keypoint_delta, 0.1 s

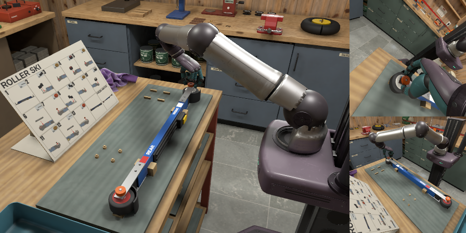R 73 583 1141, -1 100 0, 94 1 -35, 33, tips 15 23 124, 23 71 125, 6 71 125, -10 41 64, -22 40 57. Base. Camera 676, 0 55 83, 100 -1 0

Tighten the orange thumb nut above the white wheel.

R499499499506500469500499533t500500500i500499500m500500500r500499502l501499502 B500500500
